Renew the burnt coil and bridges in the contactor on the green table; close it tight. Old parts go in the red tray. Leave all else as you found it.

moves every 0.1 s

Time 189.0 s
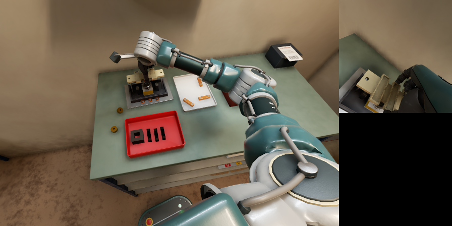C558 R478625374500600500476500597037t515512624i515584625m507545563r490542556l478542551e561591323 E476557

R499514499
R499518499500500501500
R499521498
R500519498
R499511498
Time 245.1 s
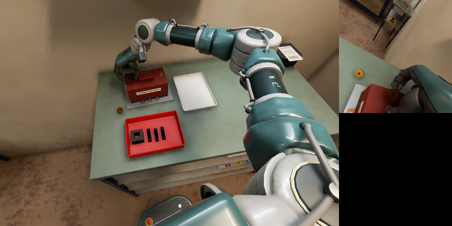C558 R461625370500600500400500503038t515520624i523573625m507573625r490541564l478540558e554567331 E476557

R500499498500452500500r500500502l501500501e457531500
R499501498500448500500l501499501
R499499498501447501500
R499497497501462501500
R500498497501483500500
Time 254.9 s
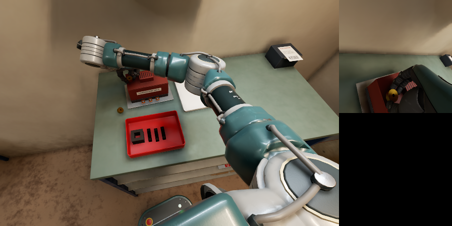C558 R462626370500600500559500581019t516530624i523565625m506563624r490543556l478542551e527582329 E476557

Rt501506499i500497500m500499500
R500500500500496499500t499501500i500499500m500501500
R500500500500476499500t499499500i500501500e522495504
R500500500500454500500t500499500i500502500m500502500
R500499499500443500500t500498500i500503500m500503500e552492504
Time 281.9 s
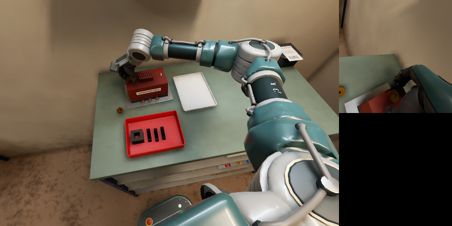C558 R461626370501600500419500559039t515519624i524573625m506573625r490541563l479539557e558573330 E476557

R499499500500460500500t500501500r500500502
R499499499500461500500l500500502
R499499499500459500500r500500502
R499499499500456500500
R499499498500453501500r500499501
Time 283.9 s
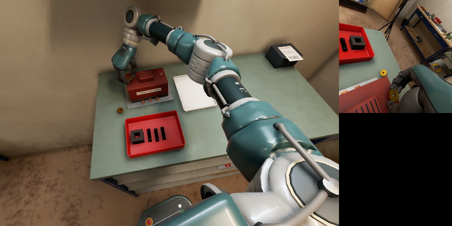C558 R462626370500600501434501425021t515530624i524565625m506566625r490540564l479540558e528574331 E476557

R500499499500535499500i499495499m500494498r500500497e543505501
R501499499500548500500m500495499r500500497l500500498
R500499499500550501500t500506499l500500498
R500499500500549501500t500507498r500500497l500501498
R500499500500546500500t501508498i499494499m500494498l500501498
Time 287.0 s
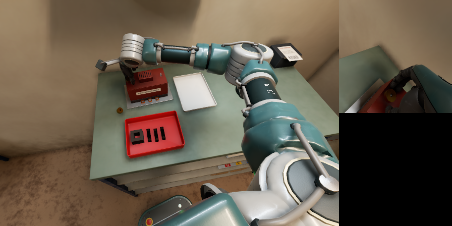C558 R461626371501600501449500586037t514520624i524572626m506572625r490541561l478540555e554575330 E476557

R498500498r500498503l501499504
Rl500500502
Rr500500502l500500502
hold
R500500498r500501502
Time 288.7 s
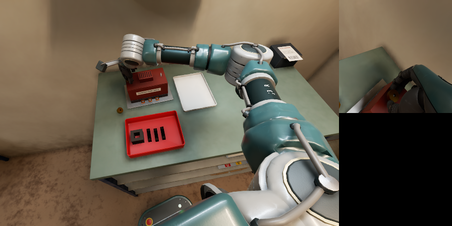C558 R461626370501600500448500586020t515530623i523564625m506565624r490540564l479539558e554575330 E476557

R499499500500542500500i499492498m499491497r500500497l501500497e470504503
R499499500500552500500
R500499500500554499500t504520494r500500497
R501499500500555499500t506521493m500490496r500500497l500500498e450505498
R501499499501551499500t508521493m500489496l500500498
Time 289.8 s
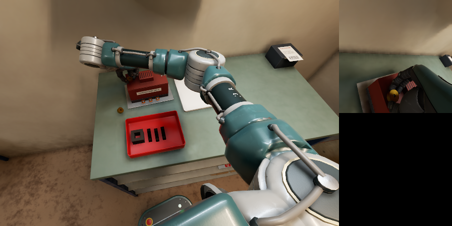C558 R461626370501600500559500581018t513531623i524562625m506565624r491541557l479540552e526579329 E476557

R500499499500496500500t500499500i500501500m500501500r500500501l500500501
R500499499500478500500t500499500i500501500m500501500
R500499499500458500500t500499500i500502500m500502500
R501499499500448501500t500499500i500503500m500503500e549493504
R501500499500446501500t500495499i500506500m500506500r500500501l500499501
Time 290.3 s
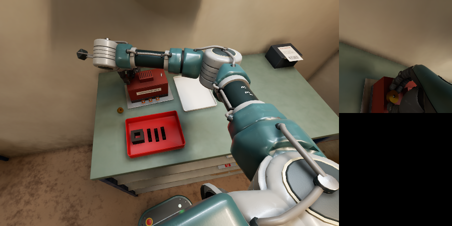C558 R461626370501600500513500599024t513527624i524565624m506567625r491541558l479540553e540578331 E476557

R499500498500445501500t501493500i500507501r500500503l501498503e545491499
R498499497500449501500t502493501i500506501m500504501r500499503
R498498498501467501500t502497501l500500504
Rr499500502
Rm500501500r499500502l500500503
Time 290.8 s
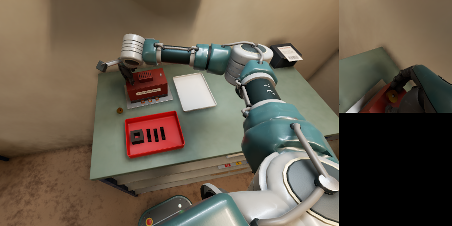C558 R460626370501600500447500585037t515520624i524572625m506573626r491540561l479539557e554575330 E476557

hold
Rt500504500i500497500m500497500r500500504l500500502
Rt500509500i500491500m500491500
R500499498499499501500t500503500i499498500m500499500
Rt501510498i499495499m500495498r500501499l501501499
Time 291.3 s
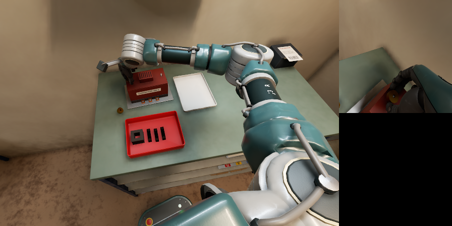C558 R461626370500600500447500585026t515526625i524567626m506567626r490540566l478539559e555575330 E476557

R499499499500500500500t500503500i500496500m500496500r500501500l501500500
Rt500504500m500495500
R498499499500504500500t500498500i500496500m500497500r500500501
R499500499500522500500t501506498i499498499
R499500499500541499500t502515496i499495498m500495498r500500498l500500498e471505503
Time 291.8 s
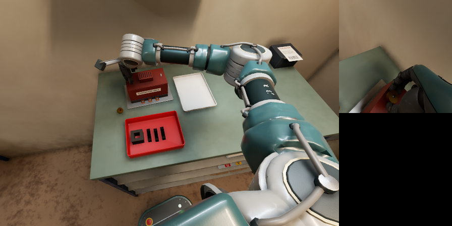C558 R460626370500600499452500588022t515526624i524563626m506564625r490541566l479539559e552576330 E476557

R499500498500551499500t503523493i499492497m499492497r500500497
R499499499500554499500i499492497m499490496l501500497
R500499499500555499500t505521493i498492497m499488495r500500497l501501497e450505498
R500499499500551499500t507521493r500500497
R501499499500533499500t509520494i498492498l500500498
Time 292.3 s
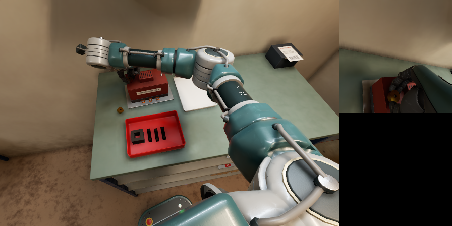C558 R461626370499600499549501587017t509531623i524561624m506565625r490540562l479540555e530579330 E476557

Rt511520494r500500497l500500498
hold
Rt513521494m499487495r500501497l500501498
R501499498t510516496i498494498m500490496r500500498
Rt503505499i499498499m500497499r500500501l501500500
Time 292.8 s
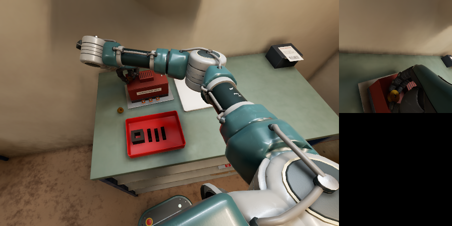C558 R461626370499600500558501582017t509531624i525561625m506565625r490541558l479540553e527579329 E476557

Rt499499500i500501500m500501500l500499501
Rt500499500m500502500
R500497498t500498500i500502500m500502500
R499488498t500498500m500503500
R497478496500497500500t501495500i500506500m500506500r500500501l500500501
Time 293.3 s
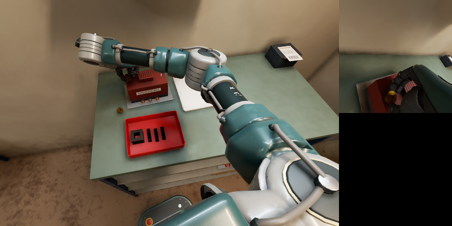C558 R461624370499600499558501581023t509528624i525564625m506567625r490540560l478539554e527579330 E476557

R491475486500487500500t503490500i499511500m500509500r500500502l500500503
R484480475500476500500t505491500m500507500r500499503e507488504
R477494464501466500500r500499503l500500503
R473511459501461500500t503498500r500500502
R475529461500463500500r500500502l501500502
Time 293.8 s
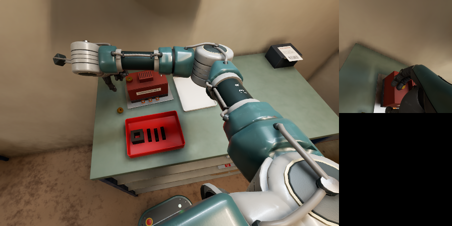C558 R450620355500600500508500600042t514518624i524575625m506576625r491540563l478539558e530576331 E476557

R479540469500470500500r500500502
R485548478500479501500l501500502e504521494
R490549485500486501500r500500502l500500501e503520494
R495541491500493500500e502517494
R498529495500497500500
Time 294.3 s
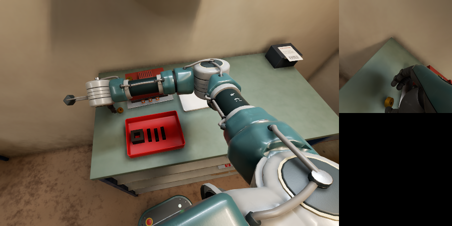C558 R444643346500600500479500598042t514518624i524575625m506576625r491540566l479539559e532586328 E476557

R499515498
hold
hold
hold
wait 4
R503496500500510500500t501502500m500499500
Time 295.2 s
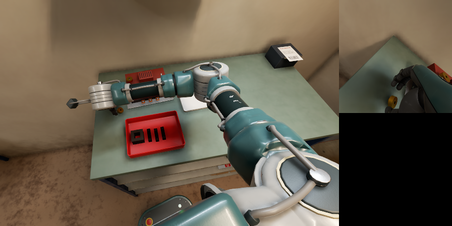C558 R445646346500600500480500598042t514518624i524575625m506576625r491540566l479539559e532588327 E476557

R507492501500519500500t501508499i499497500m500496499r499501498l500500499
R508491500500521500500t501503500i499499500m500499500r499501500l501500500
R508492500500519500500t500499500i500501500l500500501
R505495500500512500500t500496501r500500501l500500501
hold
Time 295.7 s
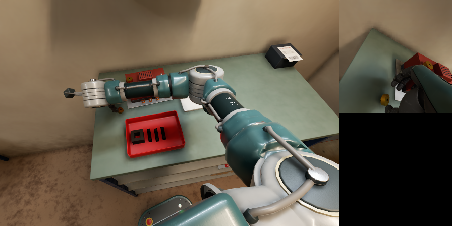C558 R448642347499600500510500599040t515520624i524575625m506574625r490540566l478539560e529590326 E476557

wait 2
Rt500499500i500501501
Rt500492501i498509502m499492497
Rt500482502i496518502m499478480
Rt500475500i495525499m500471461
Rt501480499i495518498m501479455
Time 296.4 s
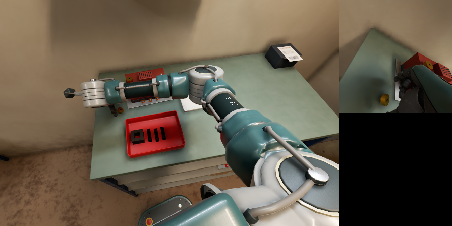C558 R448642347499600500510500600059t515498626i520598627m505548596r490540566l478539560e529590326 E476557

Rt501485497i495512497m501492471
Rt500492498i496505498
Rm500500496
hold
R500501498500499503500t500506501i500494501e505498502
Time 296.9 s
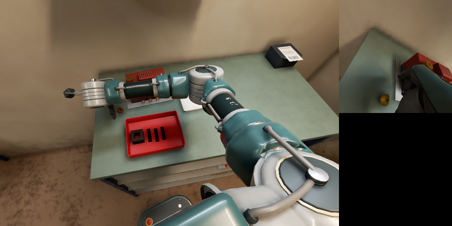C558 R448642347499600500510500600072t515488623i515605624m506544575r490540566l478539560e529590326 E476557

R501503498501497509500t500512501i500488501
R503504498502497513500t500515501i500489501
R503506498501499515500t500513500i500488500
R502508498501500516500t500512500i500487500
R502508498501500516500t500513500i500488500
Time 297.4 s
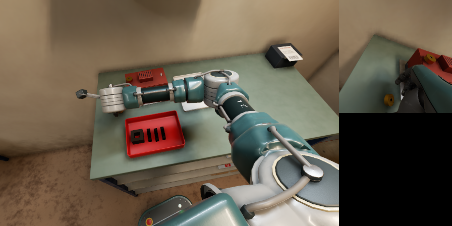C558 R448645347474597502507500600041t515508624i515584625m506544574r490540566l478539560e540593325 E476557

R502508498501500512500t500513500i500488500
R501508499500500506500t500506500i500495500r500500499l500500499
R499509499500500502500t500499500i500499500r501500500l501500500
R499508499t500502500i500498500r501500500
R500507498t500501500i500496500r500500501
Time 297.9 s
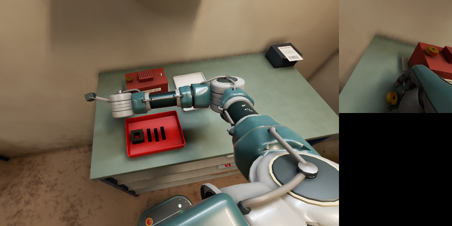C558 R448649347466594502507500600031t515515624i515578625m506544574r491540566l479539560e546597323 E476557

Rt500511498i501488498m500500498r499500498l500500498
Rt500501500i500499500m500499500r499500500l499500500
R499499499t500501500
Rt500497501m500500501r500500501l500500501
Rt500504500i500495500
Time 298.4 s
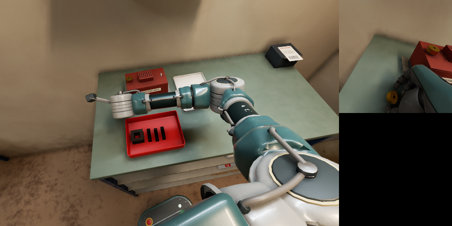C558 R449650347466594502507500600025t515519624i515574625m506543574r490540566l478539560e546597323 E476557

Rt500510500i500488500
Rt500512500
Rt500505500i500495500
Rt500504499i500496499m500500499r500500499l501500499
Rt500507498i501492497m500500497r500500497l501500497
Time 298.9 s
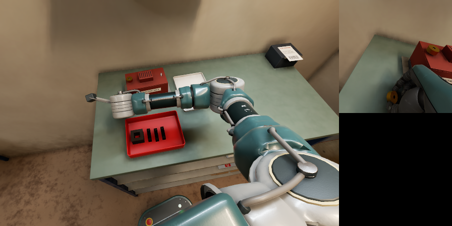C558 R448650347466594502507500600012t515528624i515565626m506544574r490540566l479539560e546597323 E476557

Rt501510497i502489497
Ri502491497m500500497r500500497
R500498499t501511497i501490497m500500497r500500497l501500498
R500494499m500500497l501500498
R499493499500500496500m500500497r500500497l500500498e493492504
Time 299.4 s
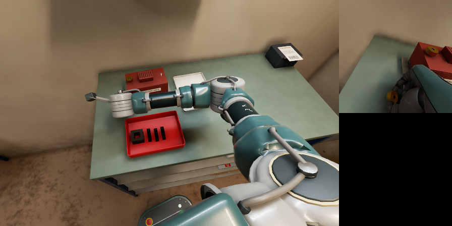C558 R449649347467594502507500600010t515529624i515564625m506544569r490540561l479539555e546597323 E476557

R497496499500500488500m500500497r500500497l500500498
R495498499499500483500
R495499498499500481500m500500497r500501497l500501498
R496499498499500480500
R497499498499500481500
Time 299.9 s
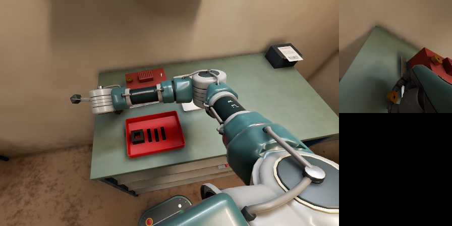C558 R448649347498600500507500600010t515529624i515564625m507544565r490541557l479540552e532593325 E476557

R496498499499500481500m500501498r500501499l500501499
R496499499499500481500
R495500499499500481500e465489496
R496500499499500481500r499501499l500501499
R497502499499500485500
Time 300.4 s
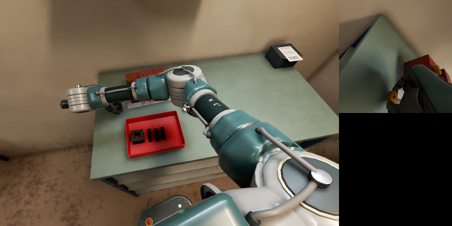C558 R448649347531595497507500600011t515529624i515564625m507545563r490542556l478542551e514588323 E476557

R499507498
R500508498
R501504499501499500500
hold
hold
hold
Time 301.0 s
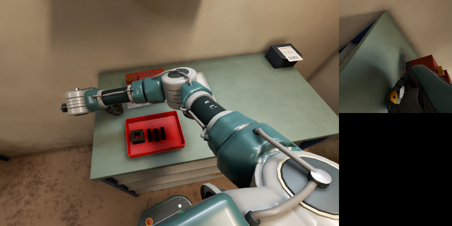C558 R448651347535594498506500600011t515529624i515564625m507545563r490542556l478542551e511589322 E476557

Rt501505499i501495499
Rt501500500i500499500
Rt500499500i500501500
Rt500498500i500502500
Rt500498500i500502500
Rt500497500i500503500
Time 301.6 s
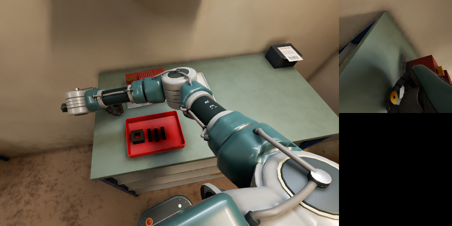C558 R448651347535594498506500600014t515526624i515566625m507545563r490542556l478542551e511589322 E476557

Rt500493500i500507500m500499504r500500503l501498502
Ri500507500m500498507r500499503l500499503
Ri500506500m500498508r500499507l501498506
Rm500500506l500499503
Rm500501504
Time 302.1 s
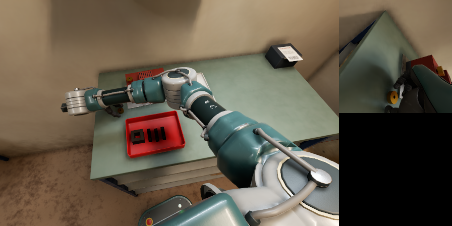C558 R448651347535594498506500600024t515519624i515574625m507543571r490541562l478540556e511589322 E476557

Rm500501503r500500502l500500502
R500496499r500500502
R500491499r500500502
R500488499500501503500r500500502l501500502
R501488499500501509500
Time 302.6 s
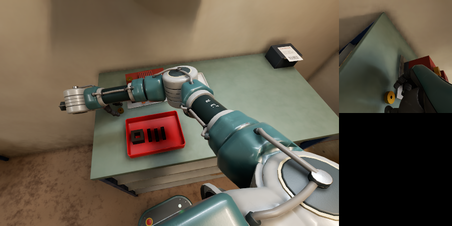C558 R448649347534594498506500600025t515519624i515575625m507544574r490541565l478540558e512588323 E476557

R503489499501500514500
R504490499501500516500l500499501
R503491498501500516500
R502491498501500516500e527501505
R501493498501500512500
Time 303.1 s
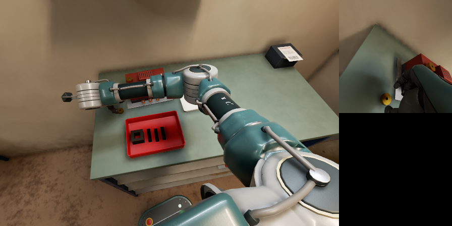C558 R448643347506600500506500600025t515519624i515575625m507544574r490541566l478539560e526589326 E476557

R500496499500500506500
hold
R499500499500500500500
hold
R500501499501499500500t500499500i500501500
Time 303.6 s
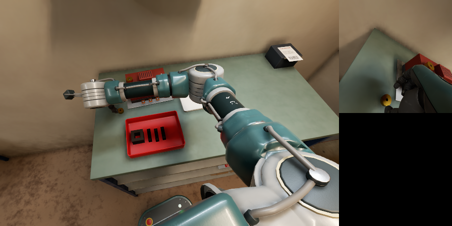C558 R448643347500600500506500600025t515519624i515575625m507544574r490541566l478539560e529589327 E476557

R500505499501498500500
R500507499500497500500
R500508499500497500500
R500506499
R500503498500499500500
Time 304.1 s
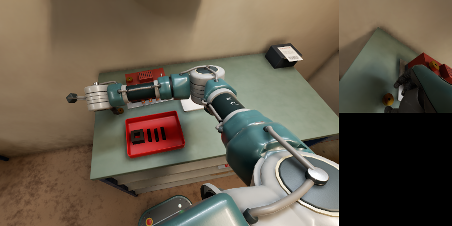C558 R448646347500600500502500600026t515518624i515575625m507544574r490541566l478539560e530590326 E476557

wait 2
R500499499
Rt500499501i500501501m500500501
Rt500493502i501509502m499501512
Rt500482501i504519501m498513533
Rt500475499i506522499m499543547
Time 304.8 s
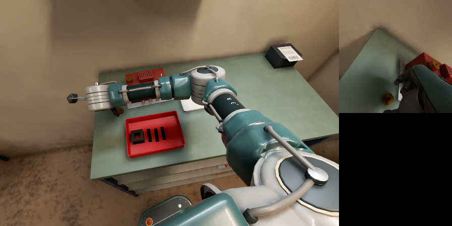C558 R448646347500600500502500600047t515507626i517589627m505548597r490541566l478539560e530590326 E476557

Rt500477497i506521497m501557538
Ri505513497m502548518
Ri503507499m501527503
hold
Rt500499500
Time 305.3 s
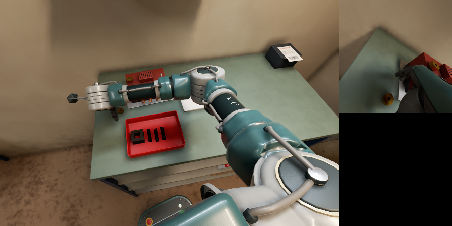C558 R448646347500600500502500600096t515489623i523606624m506605626r490541566l478539560e530590326 E476557

hold
hold
hold
Rt500503501i500493502m500497500
R500500498501499500500t500508501i500487501m500492499
R501500498t500511501i500485501m500489500
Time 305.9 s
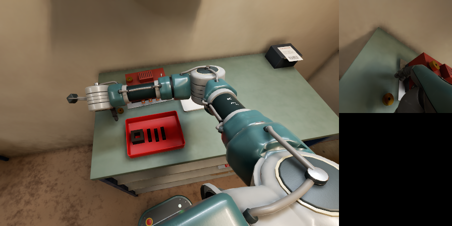C558 R448646347500600500501500600095t515491624i523599626m506603625r490541566l478539560e530590326 E476557

R501500498500500500500t500512501i500489500m500488500
Rt500511500i500490500m500488500
R500500499t500511500i500489500m500488500
R500506499t500511500i500489500m500488500
R500512499t500511500i500495500m500488500
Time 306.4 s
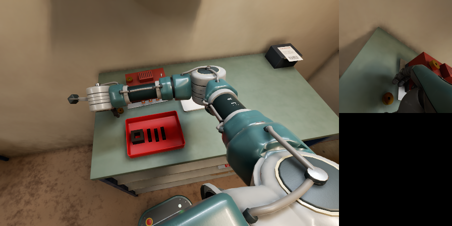C558 R449647347500600500501500600059t515509625i523581626m506584625r490541566l478539560e531591326 E476557

R499515498t500510500i500495500m500495500
R499513499t500503500m500495500
R500508499t500503500
Ri500498500l501500499
R500501498t500507499i500496499m500496499r500500498l501501498
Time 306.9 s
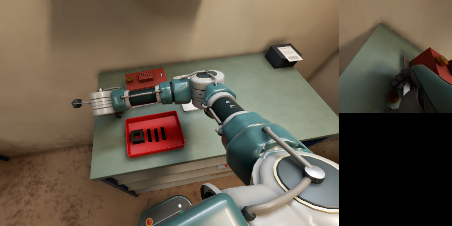C558 R449652347500600500501500600045t515516625i523576626m506576625r490541566l478539560e531593325 E476557

Rt501512498i500493499m500494499r500500497l501500497
Rt501514497i500492498m500493498l501500497
R500498499t502519496i499490499m500490498r500500497l501500497
R500496499t501516496i499491498m500491497r500500497
R499495499i499492499m500492498l500500498
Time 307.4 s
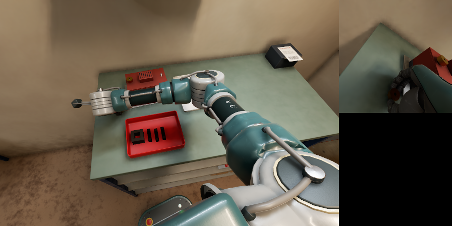C558 R449652347500600500501500600020t516532622i523567624m506566623r490540562l479539556e531593325 E476557

Rt500512497i499490498m500493498r500500497l500500498
Rt501513496m500493498l500500498
Rt501514496m500493499r500501497l500501498
Rt501516496i499491498m500492499r500501497l500501498
Rt501516495m500492498
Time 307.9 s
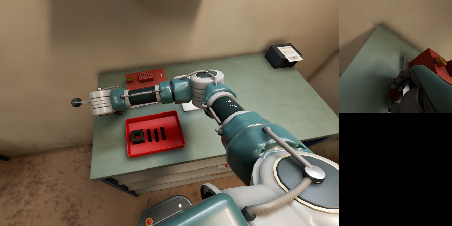C558 R449651347500600500501500600019t516531623i523565625m506565624r490541558l479540553e531593325 E476557

R500498499t501517495i499489497m500491497r500501498l500501499e500496502
R500488499e501492504
R501476499e502490505
R502462500500499500500t502518494m500491497r500502499l500501499e505483508
R505453502500497500500e509477510
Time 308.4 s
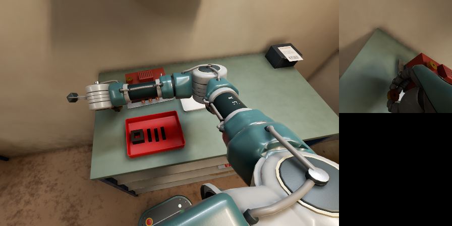C558 R449642347500600500501500600018t516531623i524564625m506564625r490542556l478541551e532588327 E476557

R510449506500494500500e516475510
R515450509500491500500e523474509
R521453514500487500500e533473508
R526458518500485500500
R530467520500483500500
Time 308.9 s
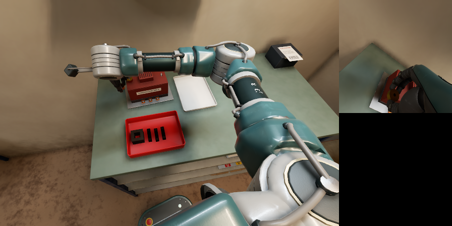C558 R458617353500600500482500598018t516531623i524564625m506564625r490544556l478542551e546574332 E476557

R531475521500482500500
R532484522500481500500
R531489522501481500500
R532494522501481500500e540492488
R532498522500482500500e537493487
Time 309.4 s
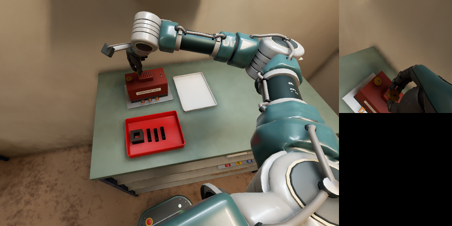C558 R475609365500600501450499586018t516531623i524564625m506564625r490544556l478542551e569569327 E476557

R532503522500482500500e531496487
R531508521500481500500e527499487
R531514521501482500500
R528519520501483500500
R519522513500488500500
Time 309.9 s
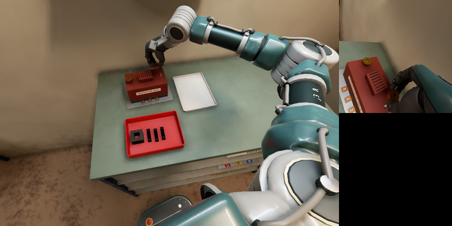C558 R492615377500600500425500566018t516531623i524564625m506564625r490544556l478542551e581569321 E476557

R509519506500494500500
R502512500
hold
hold
hold
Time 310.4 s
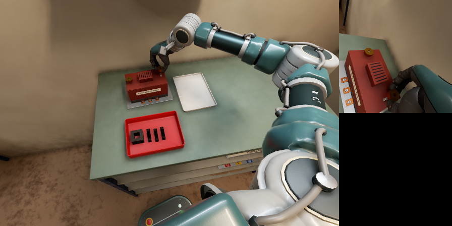C558 R494620379500600500421500561018t516531623i524564625m506564625r490544556l478542551e583570320 E476557

R500502496
R500506494
R500509495
R500508498
R499505498
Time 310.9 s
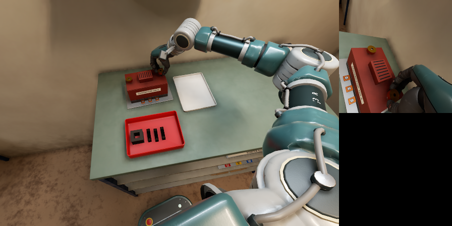C558 R495623378500600500421500562018t516531623i524564625m506564625r490544556l478542551e583572319 E476557

R499502498
Rt503519493
hold
hold
R500499498
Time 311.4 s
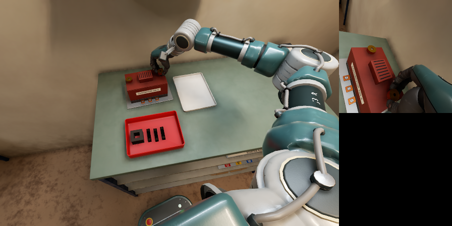C558 R495624378500600501421500562018t517531623i524564625m506564625r490544556l478542551e583572320 E476557

R500496499499500500500
hold
R499498500
R499502499
R499505499
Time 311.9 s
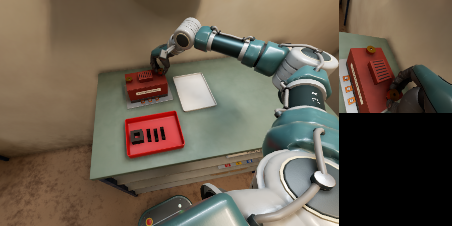C558 R495623378500600499421500562018t517531623i524565625m506564625r490544556l478542551e583572319 E476557

R499504498
hold
Rt501518494i498489497m500491496
hold
hold
